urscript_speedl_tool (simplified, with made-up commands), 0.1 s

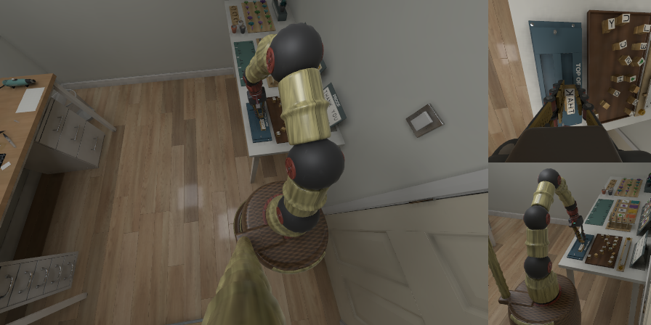R 100 796 628, 23 97 4, 97 -23 13, 21. Base. Camera 869, 0 93 37, 100 0 0

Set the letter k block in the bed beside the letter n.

speedl(in_tool([0.004, -0.004, 0.022, 0.00, 0.00, 0.00]), a=5)
rq_move(233)
set_base([0.000, 0.000, 0.00])
